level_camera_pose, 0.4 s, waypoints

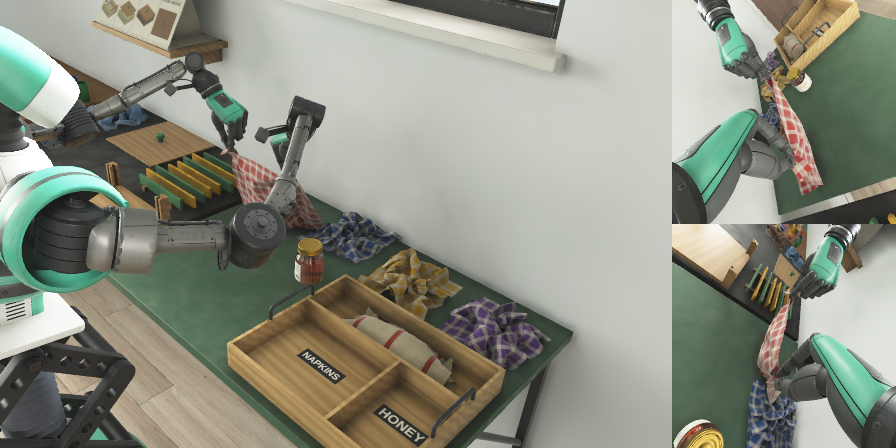R -84 657 1299, 12 99 9, -54 0 84, 0, tips 14 39 125, 16 53 126, 7 45 63, -10 43 56, -22 42 51. L -242 662 1457, 9 99 11, -77 0 63, 0, tips 15 -36 125, 18 -50 125, 6 -45 63, -10 -43 56, -22 -42 51. Base. Camera 888, 2 52 85, 100 -5 0
R479664575512599509446500584000t500500500i500500500m500500500r500500500l500500500 L440665614509599511423500563000t500500500i500500500m500500500r500500500l500500500 B500500500

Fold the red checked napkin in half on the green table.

R479664575513599509446500584000t503520492i504480492l501500500 L440665614509599510423500563000t501479492i502518492r499501500
